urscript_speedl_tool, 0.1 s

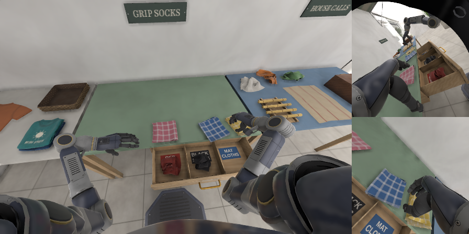R 335 562 371, -3 99 13, -32 -14 94, 35, tips 15 22 124, 21 72 126, 4 72 126, -13 72 122, -27 74 109. L -248 573 235, 41 91 11, -88 42 -22, 96, tips 15 18 120, 21 -108 123, 4 -112 122, -12 -113 118, -28 -110 98. Base. Camera 1491, 0 79 61, 100 0 0

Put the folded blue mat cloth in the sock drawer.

speedl(in_tool([0.057, 0.036, 0.015, 0.07, 0.11, -0.68]), a=5) # right
rq_move(162) # right
set_thumb([0.000, 0.000, 0.000]) # right
set_index([0.000, 0.000, 0.000]) # right
set_middle([0.000, 0.000, 0.000]) # right
set_ring([0.000, 0.000, 0.000]) # right
set_little([0.000, 0.000, 0.000]) # right
speedl(in_tool([0.000, 0.000, 0.000, 0.00, 0.00, 0.00]), a=5) # left
rq_move(0) # left
set_thumb([0.000, 0.000, 0.000]) # left
set_index([0.000, 0.000, 0.000]) # left
set_middle([0.000, 0.000, 0.000]) # left
set_ring([0.000, 0.000, 0.000]) # left
set_little([0.000, 0.000, 0.000]) # left
set_base([0.000, 0.000, 0.00])
